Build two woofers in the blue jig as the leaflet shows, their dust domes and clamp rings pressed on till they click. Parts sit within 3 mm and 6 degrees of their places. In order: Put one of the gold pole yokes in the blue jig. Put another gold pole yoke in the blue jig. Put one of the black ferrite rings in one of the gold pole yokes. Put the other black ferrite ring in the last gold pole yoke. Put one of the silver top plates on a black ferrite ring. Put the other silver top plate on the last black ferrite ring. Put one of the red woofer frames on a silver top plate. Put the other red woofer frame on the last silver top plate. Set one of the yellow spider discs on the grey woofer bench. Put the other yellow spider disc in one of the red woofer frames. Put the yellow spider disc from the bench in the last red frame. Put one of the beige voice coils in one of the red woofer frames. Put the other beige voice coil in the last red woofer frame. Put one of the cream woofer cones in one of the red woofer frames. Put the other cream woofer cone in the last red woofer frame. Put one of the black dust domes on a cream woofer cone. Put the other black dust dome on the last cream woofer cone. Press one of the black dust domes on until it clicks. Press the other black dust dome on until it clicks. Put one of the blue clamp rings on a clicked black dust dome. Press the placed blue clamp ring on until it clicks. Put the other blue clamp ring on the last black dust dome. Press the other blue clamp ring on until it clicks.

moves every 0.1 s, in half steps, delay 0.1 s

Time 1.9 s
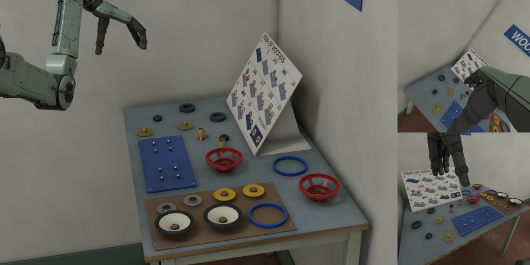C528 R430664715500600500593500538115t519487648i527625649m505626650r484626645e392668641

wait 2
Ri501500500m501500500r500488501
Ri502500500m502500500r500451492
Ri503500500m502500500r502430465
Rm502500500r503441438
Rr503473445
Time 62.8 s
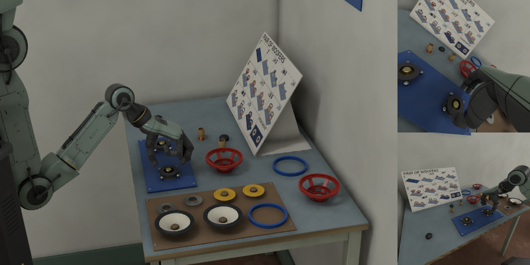C528 R468728648501600498599500517064t520514648i531598650m509597650r487548580e380717598

hold
hold
hold
Rt500497501i498504501m499494498
Rt500489502i495513502m498478487
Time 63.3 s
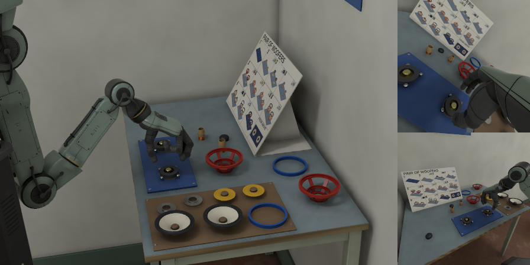C528 R468728648500600498599500517065t519514649i531599650m508596649r487548580e380717598

Rt500480500i494520500m498463466
Rt500478498i491518498m500464450
Rt500484498i493514497m500481459
Rm501493476
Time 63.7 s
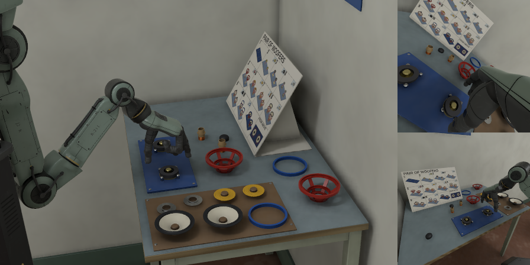C528 R468728648500600498599500517081t519488648i520624649m507554596r487548580e380717598

Rm501499490
Rm501499496
hold
R503500495500502500500t500506501i500498500
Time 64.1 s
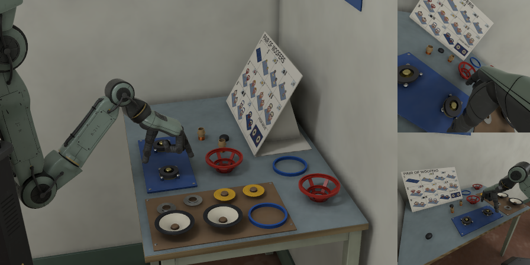C528 R468728648500600498599500517083t519487647i520625648m508553590r487548580e380717598

R512500474501510498500t500510501i500495501
R524502453501518498500t500512501i500492501
R534504431501526498500t500511500i500491501
R542504415501532498500t500511500i500490501
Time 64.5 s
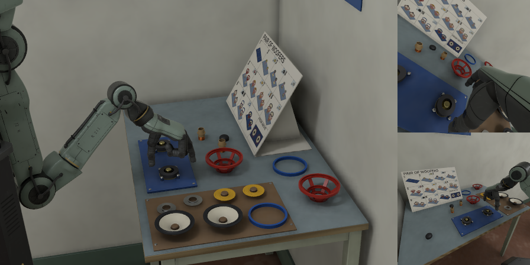C528 R474728636501600499600499501063t520502649i520615650m508553590r487548580e380718598

R543506409499534497500t500510499i500490500
R544506412499536497500t500510496i500489500
R543506413499536497500t500510489i499489495
R537508422499532497500t502511483i500490490
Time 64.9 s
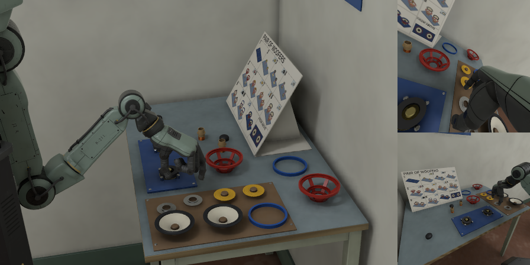C528 R483730617502600500597498475041t520516641i519599647m508553590r487548580e382717598

R524520449499520497500i501491485
R513530477t502506491i503491486
R503528495t501507496i502491491
R500518500498502499500t500507498i501496496
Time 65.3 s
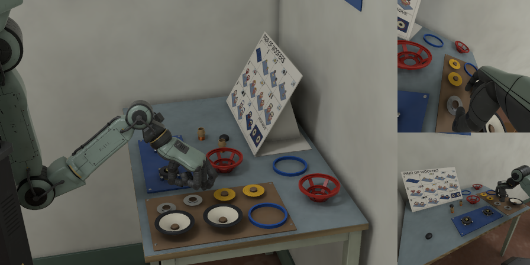C528 R486734612502600500595498470027t522524629i522588632m508553590r487548580e381717597

Rt500502499i500497499
Rt500499500i501496500
Rt500499500
Rt500503500
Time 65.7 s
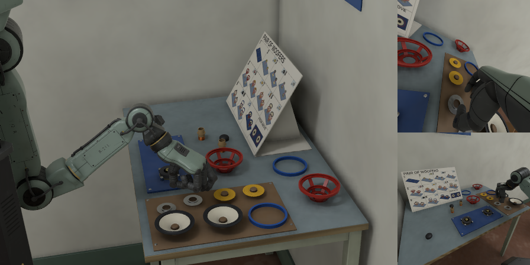C528 R486736612503600499595497469023t522527629i523584631m508553590r487548580e380718597

Rt500503499i500498499m500500499r500500499
Rt500501500i499500500m499500500r500500499
Ri500499500
Rt500501500i500501500r500500501
Rt500501500r500500501
Rm501500500
R500504500
